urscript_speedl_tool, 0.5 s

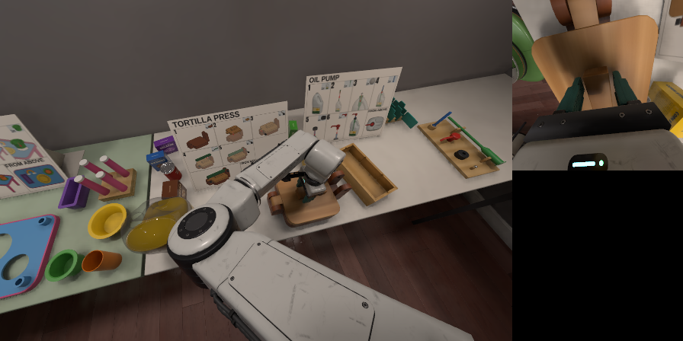R 175 588 238, 0 100 0, -23 0 97, 54. Base. Camera 679, 0 87 49, 100 0 0

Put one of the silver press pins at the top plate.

speedl(in_tool([0.051, 0.051, -0.199, -0.12, 0.72, 0.16]), a=5)
rq_move(131)
set_base([0.000, 0.000, 0.000])
